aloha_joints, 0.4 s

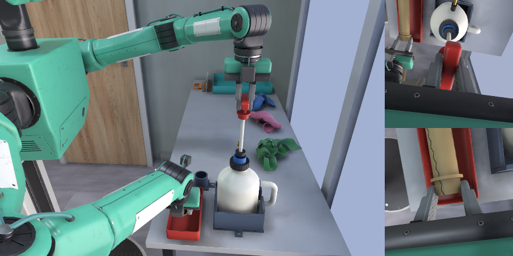R joints 87 60 -111 120 -92 46 -26, 474 -196 98, 5 44 -90, 99 -12 0, 36. L joints 103 -5 -85 54 100 -100 -37, 653 -120 393, -1 -1 -100, 99 -13 -1, 19. Torso joints 678. Base. Camera 506 -775 685, 1 88 -48, 100 -3 -3
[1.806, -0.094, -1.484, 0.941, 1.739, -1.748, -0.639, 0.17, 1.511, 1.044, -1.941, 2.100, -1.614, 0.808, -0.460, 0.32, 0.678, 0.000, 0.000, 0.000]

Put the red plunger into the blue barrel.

[1.745, -0.075, -1.499, 0.997, 1.702, -1.703, -0.614, 0.08, 1.511, 1.044, -1.940, 2.101, -1.614, 0.807, -0.461, 0.21, 0.678, 0.000, 0.000, 0.000]
